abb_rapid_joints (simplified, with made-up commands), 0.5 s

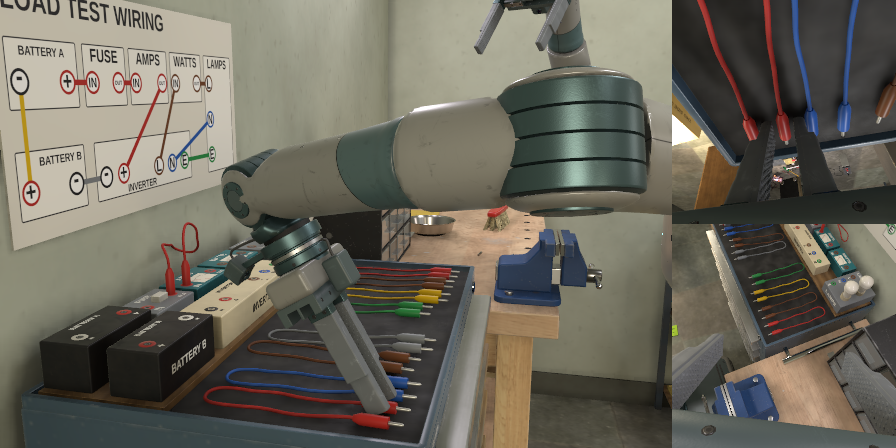R joints 117 66 -47 108 -49 105 -171, 391 -314 428, 33 55 -77, 86 -51 0, 128. L joints 109 56 -117 91 -65 105 28, 499 442 18, -50 3 -86, -5 -100 0, 21. Torso joints 677. Base. Camera 362 1097 344, 26 -94 -20, -96 -27 -1
T_ROB_R: MoveAbsJ [116.6,66.2,-46.5,108.2,-48.7,104.7,-171.0], v10, fine, tool0;
T_ROB_R: g_MoveTo 128.0;
T_ROB_L: MoveAbsJ [109.0,56.0,-117.4,90.5,-65.4,105.3,28.5], v10, fine, tool0;
T_ROB_L: g_MoveTo 21.3;
Set_torso [677.0];
Set_base [0.0,0.0,0.0];

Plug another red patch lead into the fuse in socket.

T_ROB_L: MoveAbsJ [108.9,55.9,-117.3,90.5,-65.4,105.3,28.5], v10, fine, tool0;
T_ROB_L: g_MoveTo 0.3;
